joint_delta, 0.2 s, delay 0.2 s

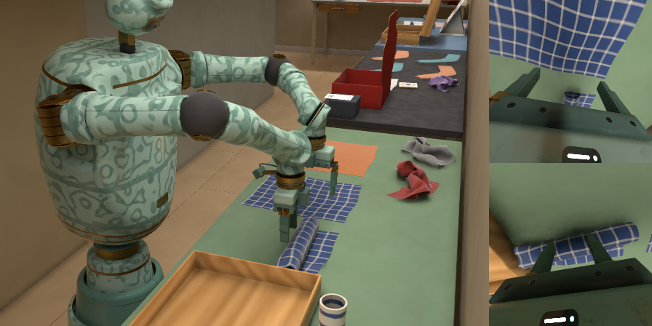R joints 110 4 -123 83 -93 70 -128, 498 -5 859, 0 1 -100, 0 100 1, 61. L joints 96 42 -99 100 114 -95 -4, 500 202 882, 0 0 -100, 100 -3 0, 110. Torso joints 286. Base. Camera 807 -1144 1512, -32 87 -38, 94 35 0

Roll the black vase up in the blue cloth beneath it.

R488492494476500501487500 B500500500
